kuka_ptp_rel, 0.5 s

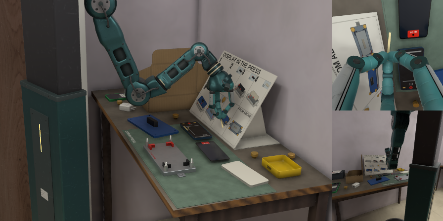R joints 35 15 115 -22 -89 -161, 398 -287 109, 0 -12 -99, -46 88 -11, 0, tips 0 -7 152, 7 4 152, -7 4 152. Torso joints 676. Base. Camera -915 -1381 731, 65 68 -34, 73 -68 2

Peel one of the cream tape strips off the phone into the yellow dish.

PTP_REL {A1 9.26, A2 9.53, A3 -18.19, A4 -7.10, A5 12.77, A6 8.11}
SET_thumb({thumb_x 0.0, thumb_y 2.1, thumb_z -1.0})
SET_index({index_x -2.8, index_y -0.9, index_z -2.1})
SET_middle({middle_x 2.3, middle_y -1.2, middle_z -2.0})
